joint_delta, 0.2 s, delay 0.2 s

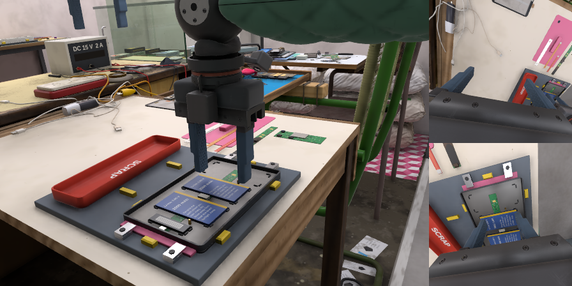R joints 88 27 -90 117 87 -90 96, 616 47 44, -1 0 -100, -11 -99 0, 61. L joints 107 59 -94 99 100 -99 40, 778 399 235, 0 0 -100, 0 -100 0, 110. Torso joints 466. Camera 239 -161 253, 80 46 -37, 48 -88 -6

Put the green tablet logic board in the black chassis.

R502498502387500503388500 L500500500500500500500500
